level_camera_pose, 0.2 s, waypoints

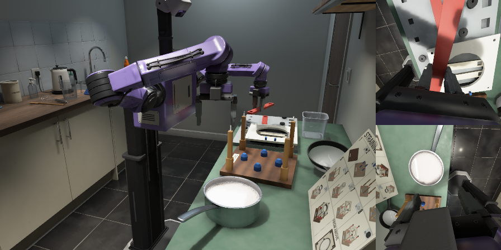R 82 274 829, 0 100 0, -99 0 14, 94. L 384 425 1505, 0 100 1, 73 0 -68, 31. Base. Camera 578, -1 32 95, 100 2 0
R521569457500600500401500514094 L596606626500600501573500432031 B500500500

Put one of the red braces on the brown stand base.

R520569457500600500401500514094 L592599610500600501561500420001
